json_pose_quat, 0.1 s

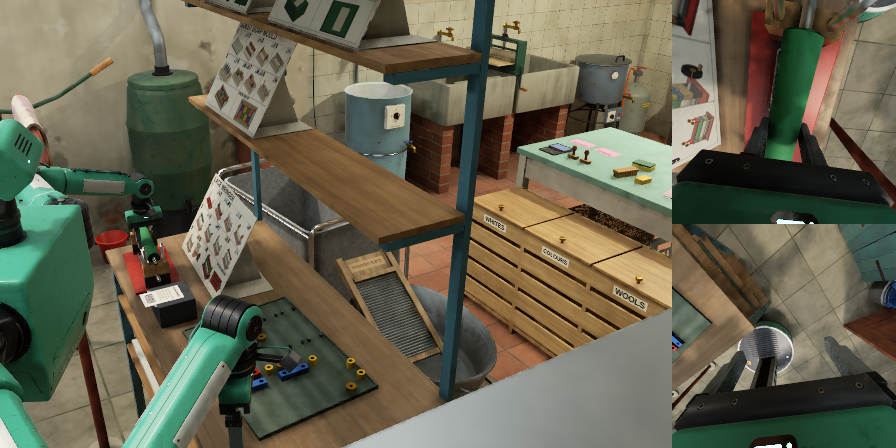R 506 -278 1186, 0 0 -100, 0 -100 0, 110. L 95 814 965, 0 -1 -100, -93 -37 0, 39. Base. Camera 621 -1097 1957, 5 90 -44, 100 -5 0
{"right": {"position": [0.506, -0.278, 1.186], "rotation": [0.001, 1.000, 0.000, -0.001], "gripper": 0.110}, "left": {"position": [0.095, 0.814, 0.965], "rotation": [0.003, 0.829, -0.559, 0.002], "gripper": 0.039}, "base": [0.000, 0.000, 0.000]}

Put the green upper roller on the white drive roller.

{"right": {"position": [0.505, -0.278, 1.186], "rotation": [0.000, 1.000, 0.000, 0.000]}, "left": {"position": [0.095, 0.814, 0.962], "rotation": [0.004, 0.828, -0.561, 0.000], "gripper": 0.029}}
